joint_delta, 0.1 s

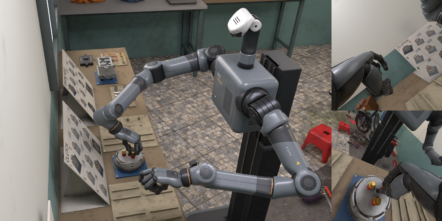R joints 70 29 -66 70 114 -98 -105, 517 -26 94, -5 2 -100, -93 36 6, 4, tips 17 37 123, 24 56 124, 6 59 125, -13 40 65. L joints -24 56 -3 129 -6 -19 57, 528 307 198, 64 -12 -75, -74 14 -66, 13, tips 17 -26 108, 26 -67 110, 6 -44 75, -13 -40 67. Torso joints 711. Base. Camera 731 1221 1154, -23 -80 -55, -97 25 4

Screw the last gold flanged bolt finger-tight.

R465563519578509599636496t501514495i499493497m500490496r500500497 L501500499500500499500500t500500500i500500500m500500500r500500499 B500500500
